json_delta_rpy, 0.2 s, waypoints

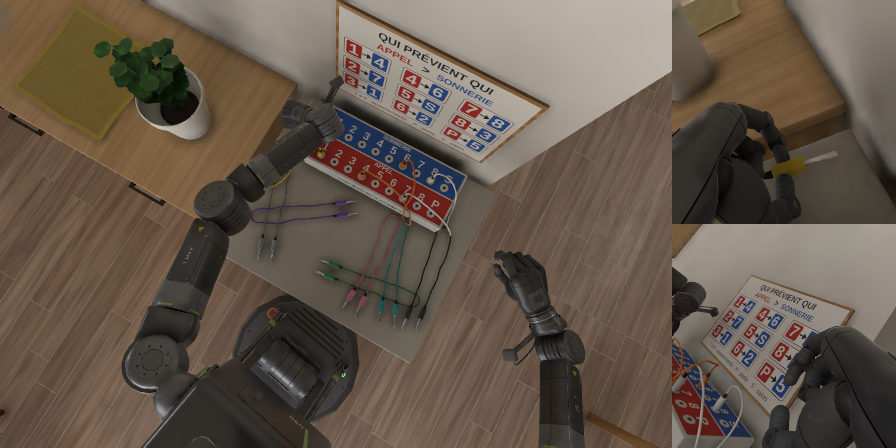R 611 -172 197, 34 72 -60, 25 55 80, 10, tips 17 29 106, 18 65 108, 6 43 74, -10 41 66, -21 39 60. L 645 439 36, 26 7 -96, 26 -97 0, 1, tips 17 -36 105, 22 -58 108, 6 -45 61, -10 -42 55, -22 -42 50. Base. Camera 339 71 1050, 12 10 -99, 64 -77 0

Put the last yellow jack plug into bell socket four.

{"right": {"position": {"x": 0.2, "y": 0.1, "z": -0.3}, "thumb": {"thumb_x": 0.0, "thumb_y": -0.1, "thumb_z": -0.1}, "index": {"index_x": -0.8, "index_y": -0.2, "index_z": -0.1}, "middle": {"middle_x": -0.1, "middle_y": 0.1, "middle_z": 0.2}, "ring": {"ring_x": 0.0, "ring_y": 0.3, "ring_z": -0.3}, "little": {"little_x": -0.5, "little_y": 0.0, "little_z": -0.5}}, "left": {"position": {"x": 2.1, "y": -6.5, "z": 18.3}, "rotation": {"roll": -1.7, "pitch": 4.3, "yaw": -9.1}, "grip": 0.00, "thumb": {"thumb_x": 2.5, "thumb_y": -9.0, "thumb_z": -4.5}, "index": {"index_x": -1.2, "index_y": 11.3, "index_z": -7.2}, "middle": {"middle_x": 0.0, "middle_y": 0.0, "middle_z": -0.2}, "ring": {"ring_x": -0.1, "ring_y": -1.0, "ring_z": 0.2}, "little": {"little_x": 0.7, "little_y": 0.6, "little_z": 0.4}}, "base": {"forward": 0.1, "left": -0.1, "turn_left": 0.0}}
